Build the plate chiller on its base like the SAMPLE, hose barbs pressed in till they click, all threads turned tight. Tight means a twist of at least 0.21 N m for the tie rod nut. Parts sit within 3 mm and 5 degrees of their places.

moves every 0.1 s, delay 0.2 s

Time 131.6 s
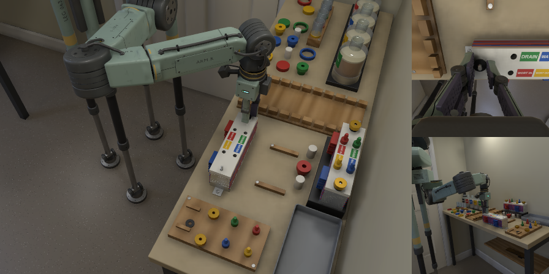C551 R525698431500600500460500408021e437639408

R499499500500500500507
R499491499500499500500
R499483496500498500500
R494483483500493500500
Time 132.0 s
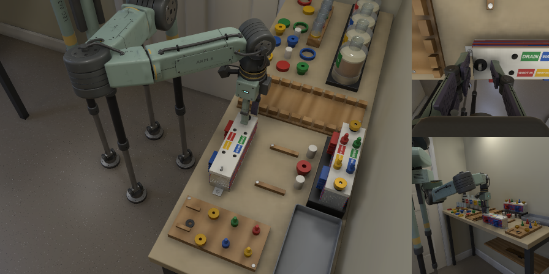C551 R524698431500600500460500408035e437639408

R489487468500487500500
R485491457500484500500e479507505
R484492452500482500500e481507505
R483493451500482500500e485509504
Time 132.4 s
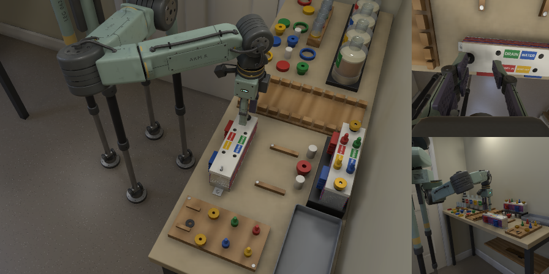C551 R522691424500600500471500404039e433639410

R483494450500482500500e488509503
R484498450499482500500e492507502
R485503451499482500500e495507501
R485511450499482500500e496511500
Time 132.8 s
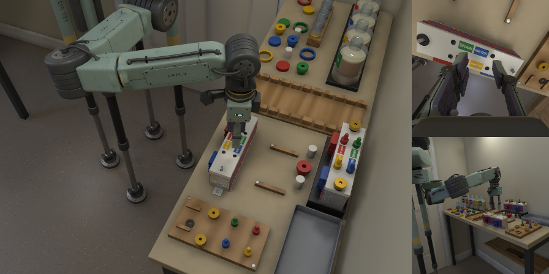C551 R514688402500600501497501400039e426642412

R485517452499483500500e498513499
R484519454499483500500e498514499
R483518454499483500500e501512498
R482517453499482500500e503508498
